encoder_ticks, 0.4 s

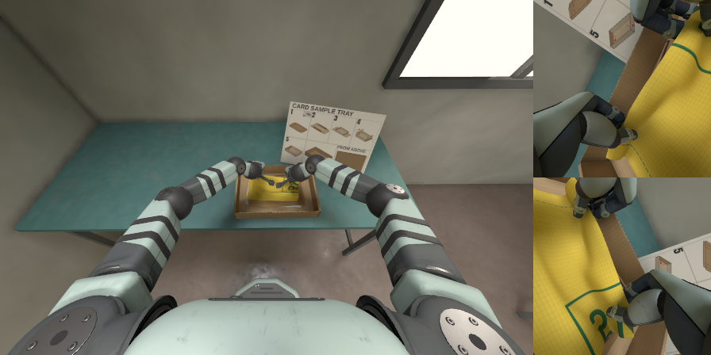R joints 66 23 95 69 46 37 -75, 594 -110 847, -6 -12 -99, 98 19 -8, 1, tips 13 30 105, 18 44 106, 3 43 106, -11 39 102. L joints 62 11 100 57 35 39 -89, 626 34 846, 4 9 -100, -97 26 -1, 0, tips 12 -30 105, 18 -42 105, 3 -43 106, -11 -39 103. Torso joints 827. Base. Head 0 55. Camera 129 0 1549, 57 0 -82, 0 -100 0
2801,2308,3124,2838,2574,2474,1196,1,13,30,105,18,44,106,3,43,106,-11,39,102,2759,2171,3185,2693,2452,2497,1032,0,12,-30,105,18,-42,105,3,-43,106,-11,-39,103,827,0,0,2048,2048,2673

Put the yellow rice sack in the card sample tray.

2801,2304,3124,2826,2571,2468,1191,0,20,75,75,15,16,90,5,28,97,-11,38,102,2759,2166,3185,2677,2449,2489,1027,0,19,-75,75,15,-15,89,5,-28,97,-11,-38,102,827,0,0,2048,2048,2673
